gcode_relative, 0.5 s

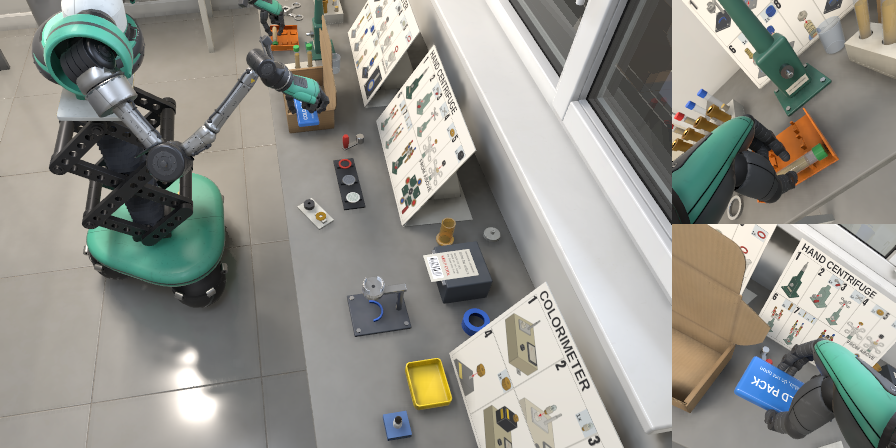R 562 -242 942, 0 17 -99, 100 0 0, 51, tips 15 14 124, 24 80 125, 7 80 126, -10 43 56, -22 41 51. L 519 357 799, 1 -1 -100, -100 7 -1, 6, tips 15 -32 124, 15 -62 126, 6 -45 63, -10 -43 56, -22 -42 51. Base. Camera 462 -1426 1933, 9 61 -78, 99 -16 -1

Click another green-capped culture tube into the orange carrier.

T1 G91 G1 X0.0 Y0.0 Z0.0 A0.0 B0.0 C0.0 S36.1
T2 G91 G1 X5.3 Y-38.0 Z42.8 A-9.2 B-2.3 C10.1 S14.8
T2 M100 (thumb) -0.1 5.5 0.0
T2 M100 (index) 0.0 -5.2 0.1
T2 M100 (middle) 0.1 1.5 7.6
T2 M100 (ring) 0.1 2.2 7.8
T2 M100 (little) 0.2 1.8 5.9
